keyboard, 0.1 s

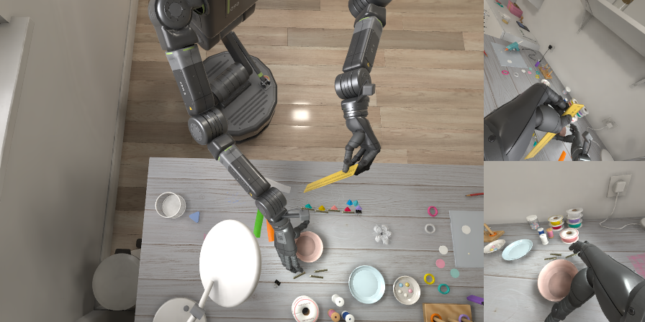R 207 999 -72, 67 73 -13, -20 0 -98, 96, tips 15 -30 112, 21 124 112, 4 125 113, -12 123 111, -28 118 91. L 280 750 134, -51 24 -83, -86 -10 50, 0, tips 16 -39 124, 23 -52 126, 4 -53 125, -12 -52 121, -27 -50 109. Camera 1056, 0 98 21, 100 0 0

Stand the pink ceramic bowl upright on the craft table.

R> d8 f8 s2 thumb 0 4 3 middle 0 1 -1 ring 0 -1 1 little 0 -1 1
